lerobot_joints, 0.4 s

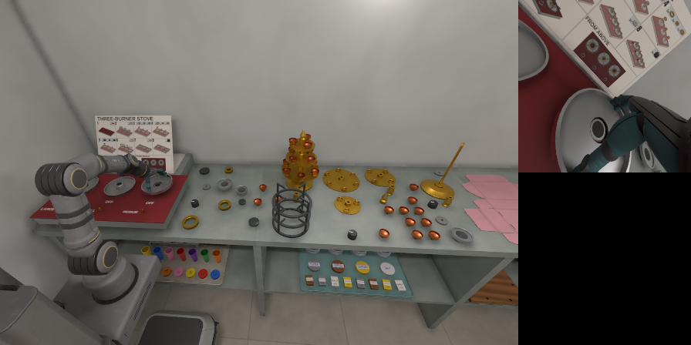R joints -3 8 4 116 -28 26 35, 500 25 970, -5 -6 -100, 99 -14 -5, 81, tips 15 -15 102, 20 108 93, 3 107 97. Torso joints 533. Base. Camera -298 -568 1678, 78 9 -61, 8 -100 -4
{"j1.pos": -2.7, "j2.pos": 7.8, "j3.pos": 3.8, "j4.pos": 116.2, "j5.pos": -27.8, "j6.pos": 25.6, "j7.pos": 34.9, "grip.pos": 100, "thumb_x.pos": 15.3, "thumb_y.pos": -14.8, "thumb_z.pos": 101.8, "index_x.pos": 20.3, "index_y.pos": 108.1, "index_z.pos": 92.6, "middle_x.pos": 3.0, "middle_y.pos": 107.1, "middle_z.pos": 96.9, "t1.pos": 533.1, "forward.pos": 0.0, "left.pos": 0.0, "turn_left.pos": 0.0}

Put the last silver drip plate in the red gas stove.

{"j1.pos": -3.4, "j2.pos": 8.9, "j3.pos": 3.3, "j4.pos": 116.9, "j5.pos": -29.8, "j6.pos": 24.0, "j7.pos": 37.2, "grip.pos": 100, "thumb_x.pos": 15.7, "thumb_y.pos": -26.5, "thumb_z.pos": 96.4, "index_x.pos": 21.3, "index_y.pos": 113.1, "index_z.pos": 88.7, "middle_x.pos": 2.2, "middle_y.pos": 113.3, "middle_z.pos": 93.0, "t1.pos": 533.1, "forward.pos": 0.0, "left.pos": 0.1, "turn_left.pos": 0.0}
